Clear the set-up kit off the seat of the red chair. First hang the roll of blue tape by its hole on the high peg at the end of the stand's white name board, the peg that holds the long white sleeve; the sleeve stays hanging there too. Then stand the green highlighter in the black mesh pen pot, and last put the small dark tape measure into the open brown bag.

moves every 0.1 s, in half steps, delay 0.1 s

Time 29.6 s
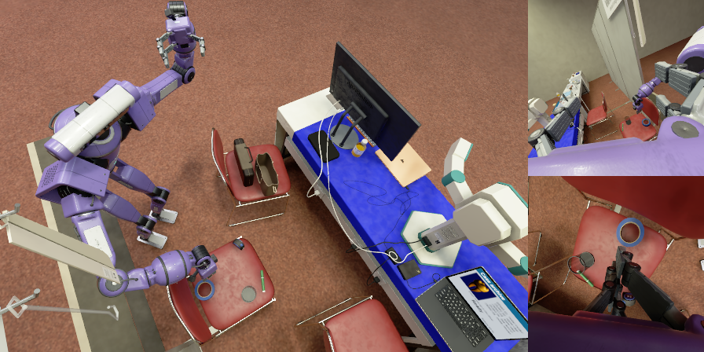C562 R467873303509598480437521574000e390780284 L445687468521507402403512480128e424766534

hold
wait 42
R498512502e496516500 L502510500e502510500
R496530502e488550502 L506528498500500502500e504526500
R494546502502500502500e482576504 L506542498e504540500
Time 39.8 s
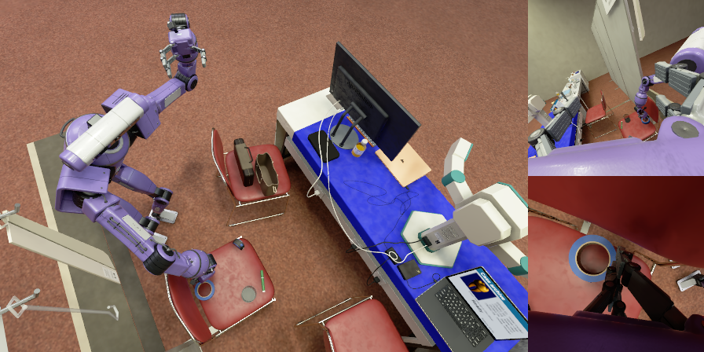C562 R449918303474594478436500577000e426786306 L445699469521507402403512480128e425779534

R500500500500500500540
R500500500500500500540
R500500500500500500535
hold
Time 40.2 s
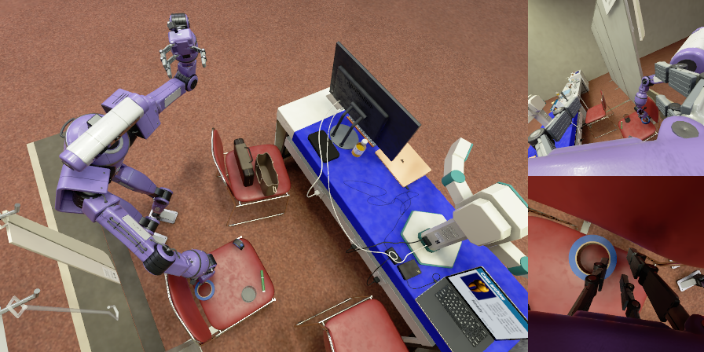C562 R449918303474594478436500577045e426786306 L445699469521507402403512480128e425779534

hold
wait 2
R502506500
R502522498e490528504
R500536498e484544506
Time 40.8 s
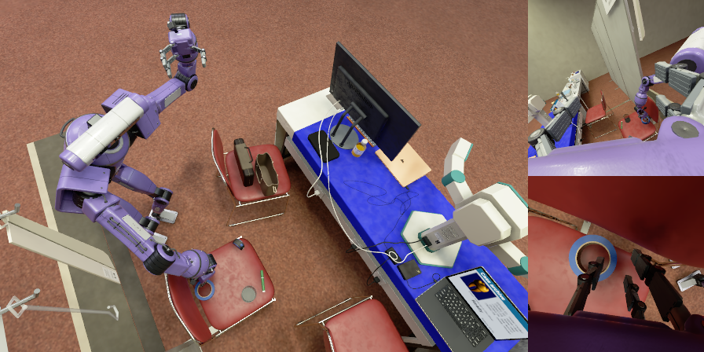C562 R450919303474594478436500577045e425789306 L445699469521507402403512480128e425779534

R498540498
R498540500
R500536500
R500530500
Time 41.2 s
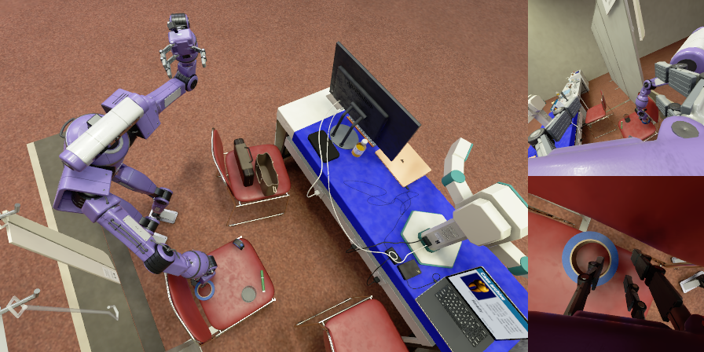C562 R449928302473594478436500577045e423799310 L445699469521507402403512480128e425779534

R500524498
R500518500
hold
R500502500
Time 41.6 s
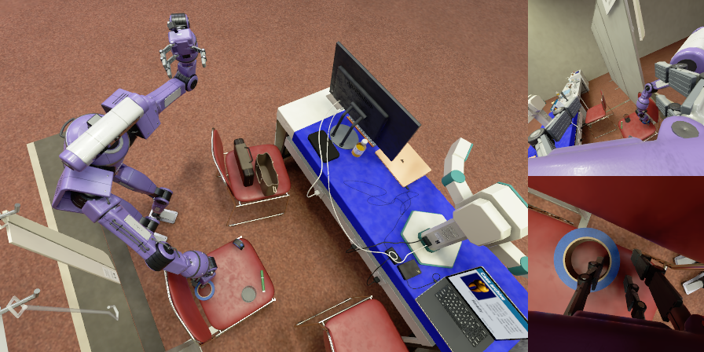C562 R450933302474594478436500577045e422803312 L445699468521507402403512480128e425779534

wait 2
R500500500500500500460
R500502500500500500460
R500502500500500500460
hold
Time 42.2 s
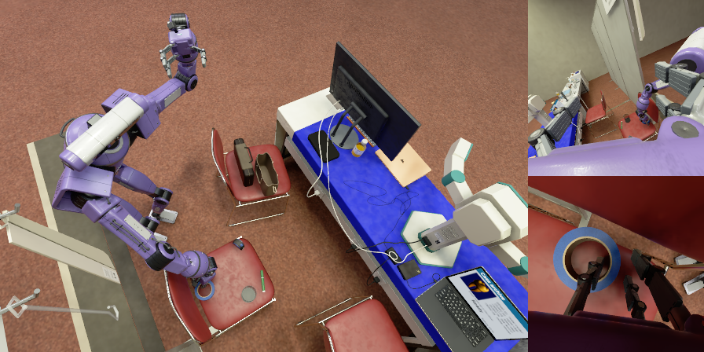C562 R450933302474594479436500577042e422803312 L445699469521507402403512480128e425779534

R500500500500500500460
R500500500500500500473
hold
hold
R506478504
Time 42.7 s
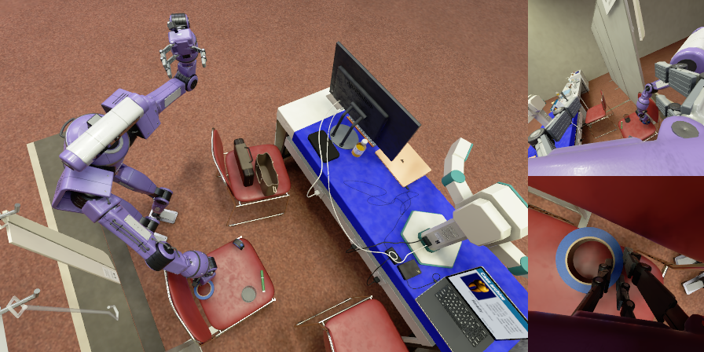C562 R450933302474594479436500577014e422803312 L445699469521507402403512480128e425779534

R512454508
R518438508
R518432510e518438480
R522424512500498498500e520430480
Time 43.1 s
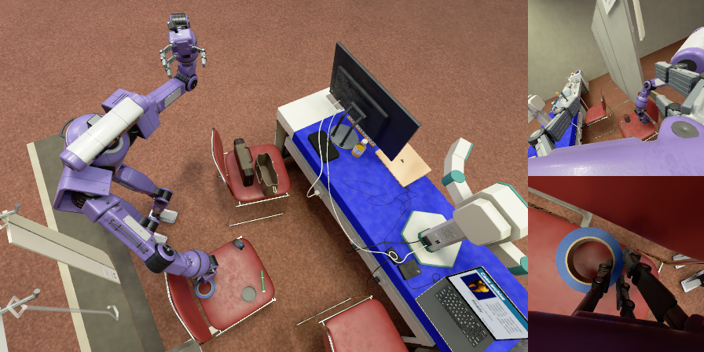C562 R452923304474594478436500577014e425791307 L445699468521507402403512480128e425779534

R526418514500496498500e514426480
R530412516500496496500e510424480
R534406520500494492500e510422482
R542404524500490488500e506418484
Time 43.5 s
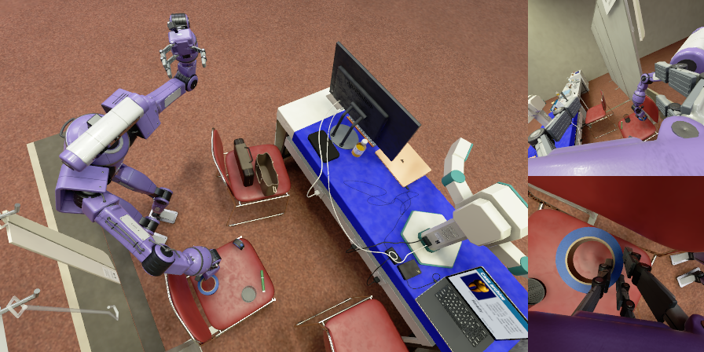C562 R459904307479595477434503575014e427773303 L445700468521507402403512480128e425779534

R550404528500486484500e502420488
R558408532500482480500e500426492
R568412536500478476500e500436496
R576418541500476472500e500442500
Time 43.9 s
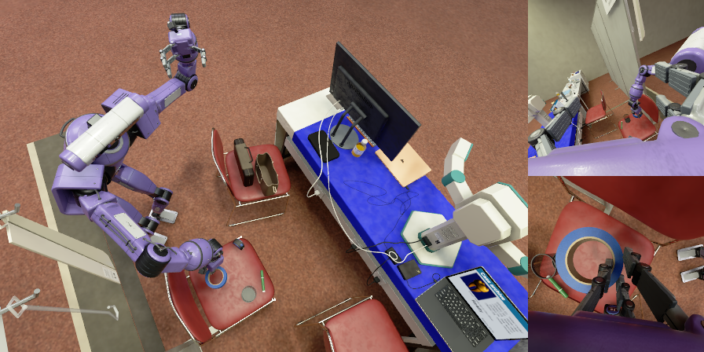C562 R471883314496597476426513566014e427757300 L445700468521507402403512480128e425779534

R582418543500474468500e498444502
R584420545500470466500e496456500
R588422547500470462500e496464500
R586424549500470462500e492470496
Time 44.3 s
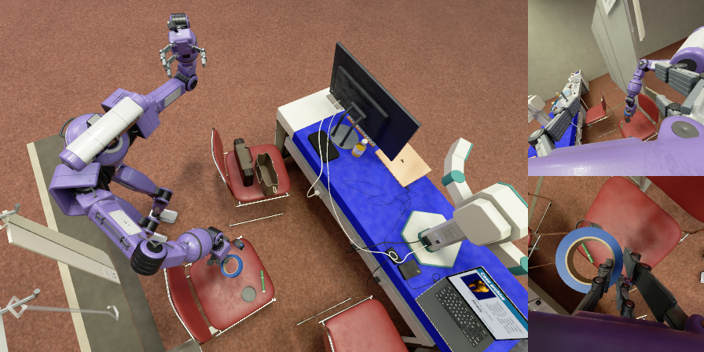C562 R489865324525594477419533549014e427746301 L445700468521507402403512480128e425779534

R588420549502468464500e494476498
R582426547500470466500e494482500
R578430543500472466500e496490496
R564442534500478472500e498496496
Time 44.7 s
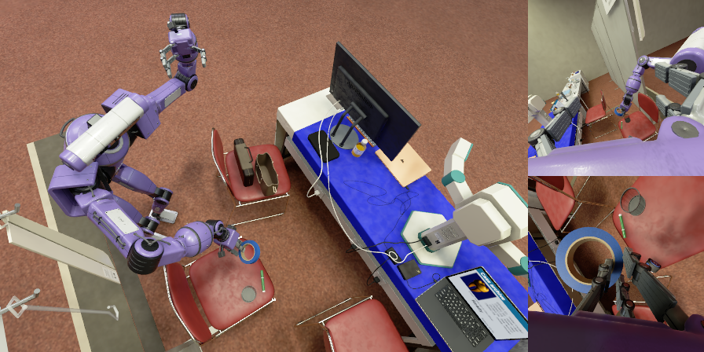C562 R508847335554583487422555530014e426742301 L445699468521507402403512480128e425779534

R546458524502484478500
R526478512502490488500
R506496502500496496500
R500500500
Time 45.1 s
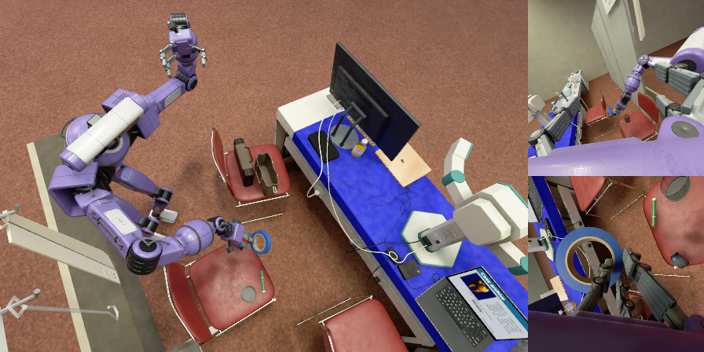C562 R517840339565576494427565522014e425742300 L445699468521507402403512480128e425779534

hold
R500498500
R500490500e494506492 L498492500e500492500
R502478500e486510484 L496480500e498480500
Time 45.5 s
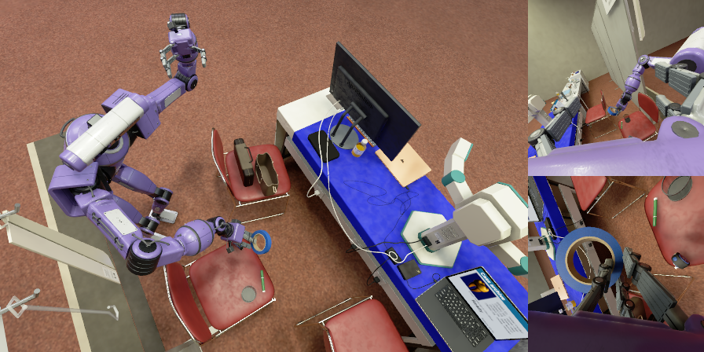C562 R517839339565575494427565522014e425742299 L445699469521507402403512480128e425779534

R502464498500500498500e482504482 L496466500500500498500e498468500
R500452498e480496482 L496456500e496458502
R500446500500500498500e478490484 L496450502e496450502
R502448500e482482492 L498452502e496452502
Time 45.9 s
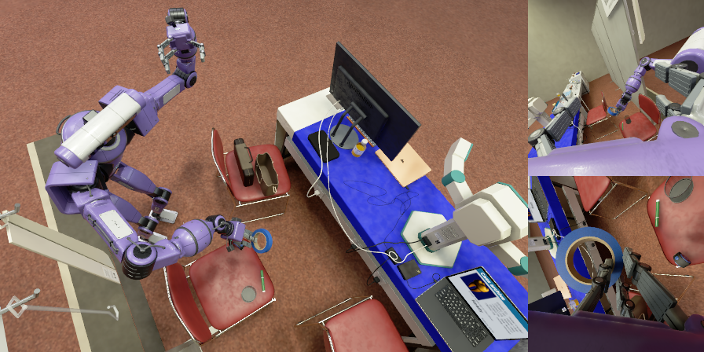C562 R517830339566575493428566522014e420741296 L444691469521506402403513480128e425769534

R502458500500500498500e488480498 L498460500e494460500
R500458500e488478500 L500460500e492460500
R500452500e486474500 L498456502500500498500e492458500
R500454500500500498500e486472502 L496456502e490460500
